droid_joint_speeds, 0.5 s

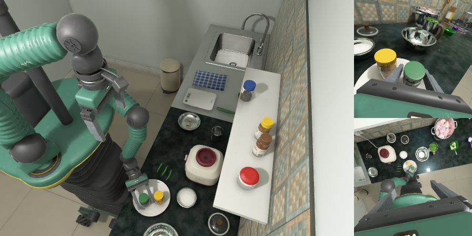R joints 26 2 43 71 -1 108 17, 380 -113 728, 0 0 -100, 0 -100 0, 110. L joints -22 93 14 105 -13 -67 -22, 407 -128 54, 56 -59 -58, -73 -69 0, 61. Torso joints 915. Camera 671 -418 1221, -19 59 -79, 95 30 0

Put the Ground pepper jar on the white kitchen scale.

[0.02, 0.00, 0.02, 0.00, 0.00, 0.00, 0.00, 0.00, 0.16, -0.68, 0.11, 0.73, 0.13, -0.04, -0.05, 0.45, 0.000]
